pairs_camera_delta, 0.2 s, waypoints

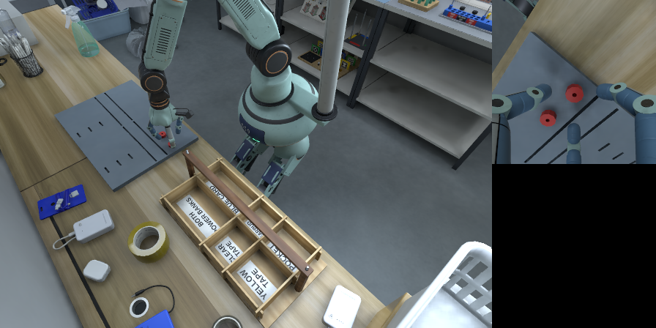R -270 -95 1040, 0 63 78, -59 63 -51, 62, tips 0 -39 146, 34 19 146, -34 19 146. Base. Camera 810, 0 -63 -78

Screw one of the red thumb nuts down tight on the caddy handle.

position x=+0 y=+7 z=+9 grip=-18 thumb thumb_x=+0 thumb_y=+8 thumb_z=-1 index index_x=-8 index_y=-5 index_z=+0 middle middle_x=+8 middle_y=-4 middle_z=+0
